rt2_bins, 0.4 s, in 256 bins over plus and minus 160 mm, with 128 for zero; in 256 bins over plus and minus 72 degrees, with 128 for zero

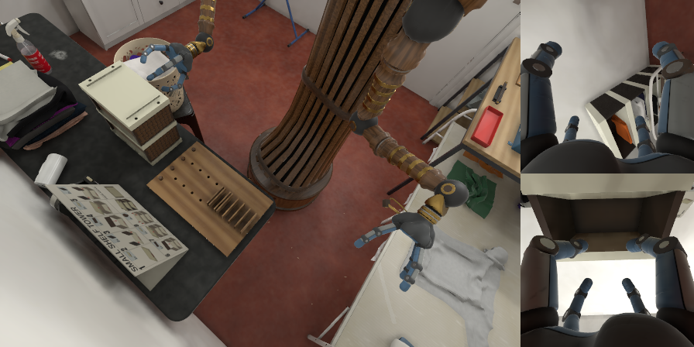R 614 -383 1019, 96 26 3, -20 66 72, 100, tips 0 -60 179, 60 0 178, 0 59 179, -59 0 179. L 380 662 1001, 81 14 -57, -40 -59 -71, 195, tips 0 110 179, 110 0 179, 0 -110 179, -110 0 179. Base. Camera 823 462 1803, -34 -29 -90, -80 60 10

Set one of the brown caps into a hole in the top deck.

0 126 127 128 128 128 128 124 128 128 128 128 128 128 128 128 128 128 128 128 128 128 128 128 128 128 0 128 128 128 128 128 128 128 128 128 128 128 128 128 128 128
